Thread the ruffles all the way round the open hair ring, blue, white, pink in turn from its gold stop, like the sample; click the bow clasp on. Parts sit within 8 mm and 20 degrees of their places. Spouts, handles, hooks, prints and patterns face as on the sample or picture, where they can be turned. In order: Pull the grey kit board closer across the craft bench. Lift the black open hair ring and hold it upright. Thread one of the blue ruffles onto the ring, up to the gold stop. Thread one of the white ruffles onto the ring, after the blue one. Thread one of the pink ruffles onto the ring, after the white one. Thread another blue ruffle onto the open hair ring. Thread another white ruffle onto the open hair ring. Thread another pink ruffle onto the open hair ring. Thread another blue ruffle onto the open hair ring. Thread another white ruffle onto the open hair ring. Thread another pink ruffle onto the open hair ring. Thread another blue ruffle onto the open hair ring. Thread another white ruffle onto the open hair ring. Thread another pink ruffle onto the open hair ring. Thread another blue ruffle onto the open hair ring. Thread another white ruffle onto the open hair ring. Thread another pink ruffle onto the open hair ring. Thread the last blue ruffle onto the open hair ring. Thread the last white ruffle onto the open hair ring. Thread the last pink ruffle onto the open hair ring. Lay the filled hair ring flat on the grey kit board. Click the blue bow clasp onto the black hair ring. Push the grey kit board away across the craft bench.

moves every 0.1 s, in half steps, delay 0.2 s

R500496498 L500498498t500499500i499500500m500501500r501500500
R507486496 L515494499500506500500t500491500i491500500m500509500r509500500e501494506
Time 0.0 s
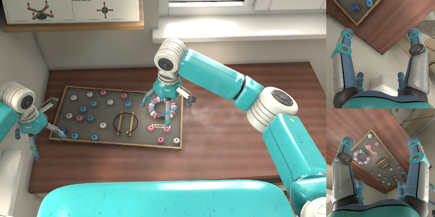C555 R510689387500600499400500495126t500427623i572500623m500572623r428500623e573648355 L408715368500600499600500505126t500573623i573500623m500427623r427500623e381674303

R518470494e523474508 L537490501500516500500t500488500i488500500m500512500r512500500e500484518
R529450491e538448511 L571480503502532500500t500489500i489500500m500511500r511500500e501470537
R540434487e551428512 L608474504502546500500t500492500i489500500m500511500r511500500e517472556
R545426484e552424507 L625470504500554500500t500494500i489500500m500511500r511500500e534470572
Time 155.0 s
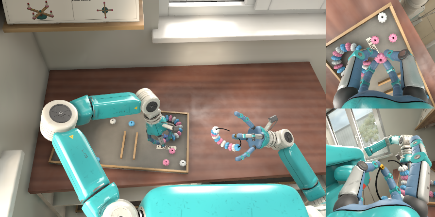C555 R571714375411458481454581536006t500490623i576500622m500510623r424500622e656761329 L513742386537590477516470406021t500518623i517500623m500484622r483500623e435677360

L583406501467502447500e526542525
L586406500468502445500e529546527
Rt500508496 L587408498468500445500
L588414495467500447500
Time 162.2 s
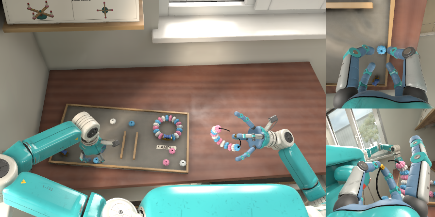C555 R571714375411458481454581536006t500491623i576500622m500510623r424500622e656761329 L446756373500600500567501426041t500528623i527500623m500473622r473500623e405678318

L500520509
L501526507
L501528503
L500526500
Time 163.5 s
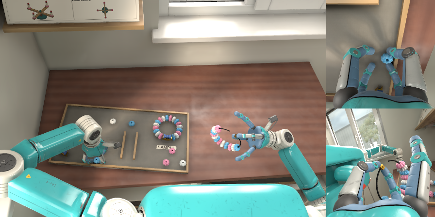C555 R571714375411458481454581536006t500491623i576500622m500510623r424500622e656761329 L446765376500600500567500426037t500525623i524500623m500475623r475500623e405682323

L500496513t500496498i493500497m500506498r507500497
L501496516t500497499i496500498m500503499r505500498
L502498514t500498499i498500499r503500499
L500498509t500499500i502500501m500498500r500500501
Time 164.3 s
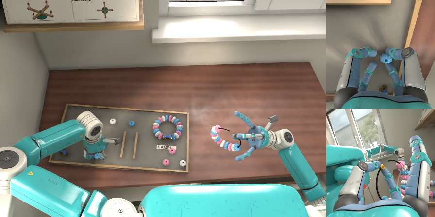C555 R571714375411458481454581536006t500491623i576500622m500510623r424500622e656761329 L446765380500600500567500426035t500525623i522500622m500477621r475500623e406683326

Li503500500
Li503500501m500498501
L499498493t500501501
L500498487r499500501
L499498482i501500500m500499500
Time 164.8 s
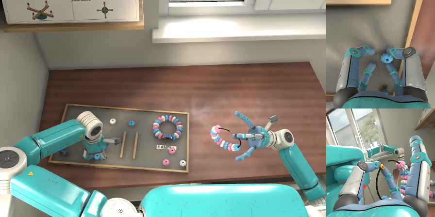C555 R571714375411458481454581536006t500491623i576500622m500510623r424500622e656761329 L446765379500600500567500426039t500527623i526500623m500474623r474500623e406683326

L499498484t500496500i496500500m500504500r503500500
L500500491t500488500i489500500m500511500r512500500
L502502496t500496498i494500498m500505498r506500498
L501500498t500497500i497500500m500502500r502500500
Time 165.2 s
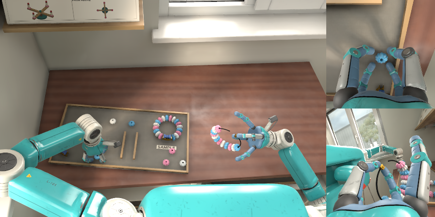C555 R571714375411458481454581536006t500491623i576500622m500510623r424500622e656761329 L446765377500600501567501426036t500525623i525500623m500475623r474500623e406682324

Lt500499500i499500500m500501500r501500500
Lt500495499i494500499m500506499r506500499
Lt500494498i492500497m500508497r509500497
hold
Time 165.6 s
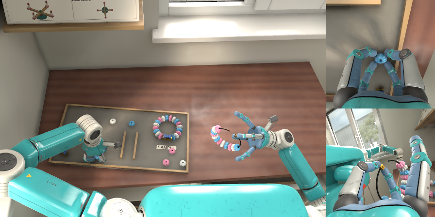C555 R571714375411458481454581536006t500491623i576500622m500510623r424500622e656761329 L446765376500600500567500426024t500519623i518500623m500481623r481500623e406682324

L501494498
L501476498499502493500
L504452500494504484500m500505498
L525426503491506472500
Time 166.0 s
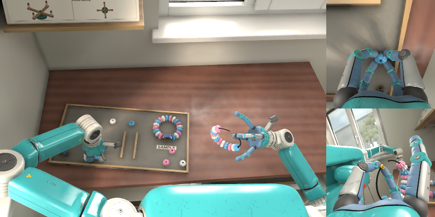C555 R571714375411458481454581536006t500491623i576500622m500510623r424500622e656761329 L446764376502600500566499425022t500518623i517500622m500483622r482500623e405682323

L557412506489510462500
L586418509489512457500
L606432509488512459500e515496540
L614440511486510458500e521502554
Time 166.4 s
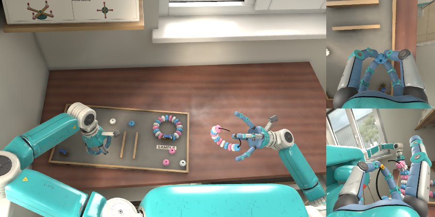C555 R571714375411458481454581536006t500491623i576500622m500510623r424500622e656761329 L455749377523597493560480423022t500518623i517500622m500482622r482500623e405679321

L616440512486510458500
L614442511489510457500
L614442511489510457500
L616442512488510459500
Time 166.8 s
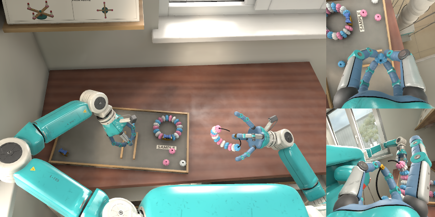C555 R571714375411458481454581536006t500491623i576500622m500510623r424500622e656761329 L483734380553582480541454421022t500518623i517500622m500482622r482500623e411680334

L614444511488510459500e538522562
L615442509489510457500e544522562
L617442510489510457500
L616444512488512459500
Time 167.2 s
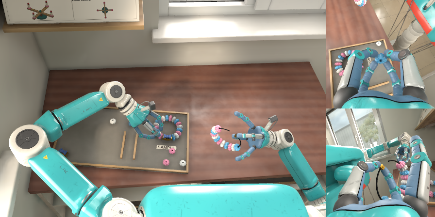C555 R571714375411458481454581536006t500491623i576500622m500510623r424500622e656761329 L506723382571563470522439424022t500518623i517500622m500482622r482500623e416684344

L616444512488512459500
L617442510488510459500e575544561
L616446505488510459500e580546555
L619458491487510457500e586556548
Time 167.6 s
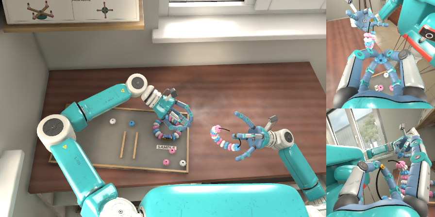C555 R571714375411458481454581536006t500491623i576500622m500510623r424500622e656761328 L534709385585532457492429430022t500518623i517500622m500482622r482500623e434694362

L616474474487510457500
L599496462491508463500
L576516460493506472500
L544528472494502484500
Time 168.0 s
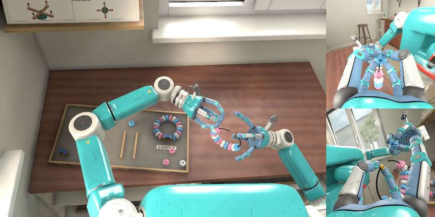C555 R571714375411458481454581536006t500491623i576500622m500510623r424500622e656761329 L559703381586502449465430438022t500518623i517500622m500482622r482500623e452708370

L519532487
Rt500508495m500492496 L505520494501500498500
hold
L501498498
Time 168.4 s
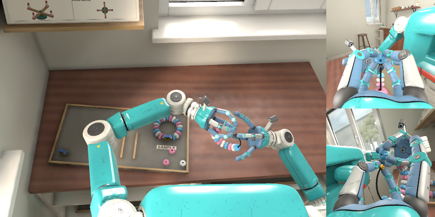C555 R571714375411458481454581536006t500491623i576500622m500510623r424500622e656761329 L565709377585494448459431440022t500518623i517500622m500482622r482500623e457717370

hold
L501500498501500503500
L500504500503498508500
Rt500506496m500490495 L498510499504494511500
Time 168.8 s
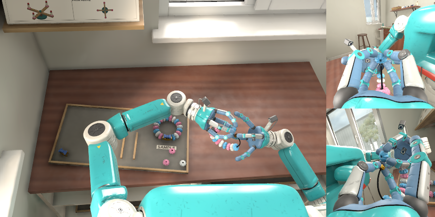C555 R571714375411458481454581536006t500492622i576500622m500511623r424500622e656761329 L565709377585494448459431440022t500518623i517500622m500482622r482500623e457717370

L498510499505496509500
L497510501504498506500
hold
L496500500
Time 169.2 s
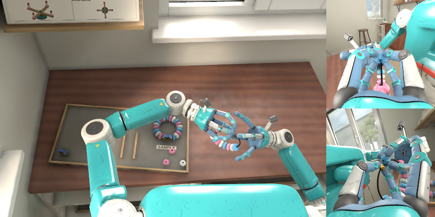C555 R571714375411458481454581536006t500492622i576500622m500511623r424500622e656761329 L565712378587501450465431437022t500518623i517500622m500482622r482500623e455714370

L494498499
L493498501498500499500
L492498503495500496500
L490498507495500491500
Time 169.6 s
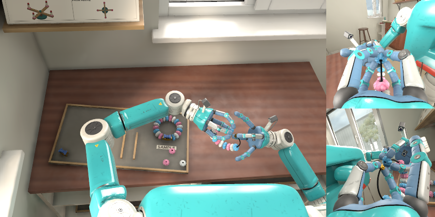C555 R571714375411458481454581536006t500492622i576500622m500511623r424500622e656761329 L564712378587502451465431437022t500518623i517500622m500482622r482500623e454714370

L489500506493500486500
L489502506490502480500
L489502506487502476500e507546485
L489504504486500478500
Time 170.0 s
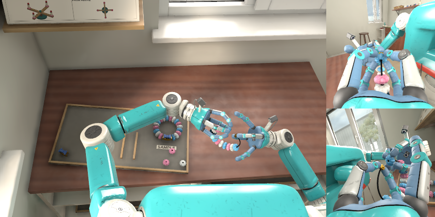C555 R571714375411458481454581536006t500492622i576500622m500511623r424500622e656761329 L562712379587492451460431440022t500518623i517500622m500482622r482500623e454719368

L490504502489500482500
L493502501493500486500
L497500501497500492500
hold
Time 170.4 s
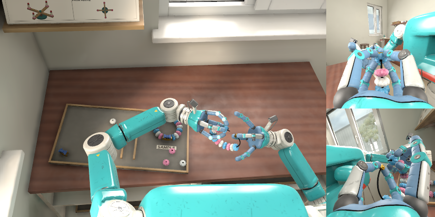C555 R571714375411458481454581536006t500492622i576500622m500511623r424500622e656761329 L559713381584474452448433447022t500518623i517500622m500482622r482500623e456729365

Rt500506497m500490495
L499498497
Li496501499m500504499r505501498
Lt500499500i499500500m500501500r502500500
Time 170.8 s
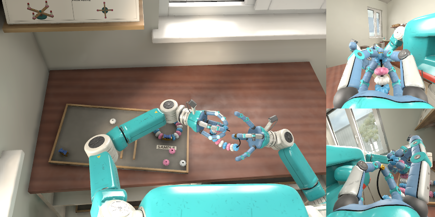C555 R571714375411458481454581536006t500491622i576500622m500511623r424500622e656761329 L559713381583472452447433447022t500518623i517500622m500482622r482500623e456730364

L498498499t500501500i501500500m500499500r499500500
Lt500502500i502500500m500498500r498500500
Lt500503500i503500500m500497500r497500500
Lt500504500i504500500m500496500r496500500
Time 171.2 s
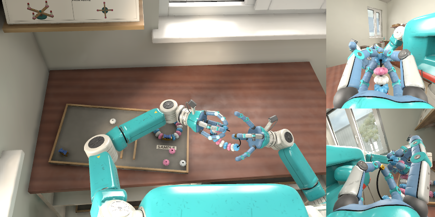C555 R571714375411458481454581536006t500491622i576500622m500511623r424500622e656761329 L559713381583472452447433447024t500519623i518500623m500481623r481500623e456730364

L501494498501500503500i504500500
L503480497505500509500t500503500m500497500r497500500
L501466498511500518500i503500500
L474456512516500527500
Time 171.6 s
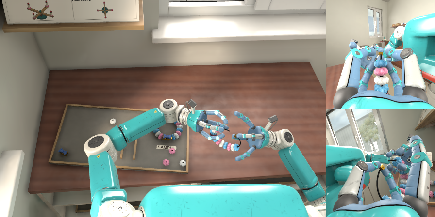C555 R571714375411458481454581536006t500491622i576500622m500511623r424500622e656761329 L559712381584475452449433446033t500523623i523500623m500477623r477500623e455728365

L441454532521500536500i499500500r501500500
L410478542523500541500t500496499i494500498m500505498r506500498e442396502
L393508545525500542500t500500501i501500500m500499500r501500500e441412488
L386530542525500542500t500497499i496500499m500504499r504500499e448430483
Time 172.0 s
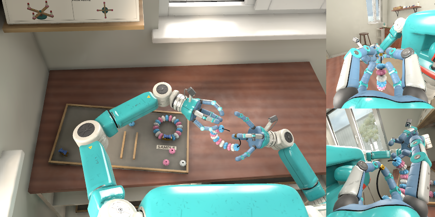C555 R571714375411458481454581536006t500491622i576500622m500511623r424500622e656761329 L548706387587504450467430436033t500524623i522500622m500477622r477500623e446708368

L386540537525500542500t500501500i502500501m500499501r498500501
L387544534525500542500m500499501
L387544534526500543500
L389544535526500543500
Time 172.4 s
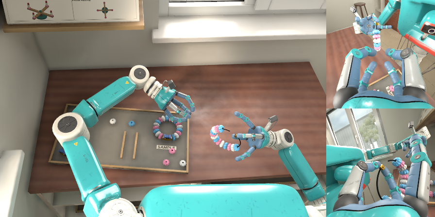C555 R571714375411458481454581536006t500491622i576500622m500511623r424500622e656761329 L523715396580540454488436424031t500523623i522500623m500478622r478500623e436696363

L389544535524500544500e479464484
L389544535524500544500e482464483
L389544535525500542500
L390544533525500542500
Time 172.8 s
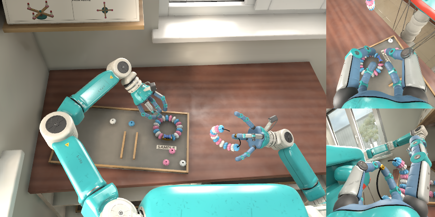C555 R571714375411458481454581536006t500491622i576500622m500511623r424500622e656761329 L498726404562570465507451413033t500523623i523500623m500477623r477500623e430688359

L390548533526500545500
L392548534526500545500
L397552532526500545500
L413562526526500545500
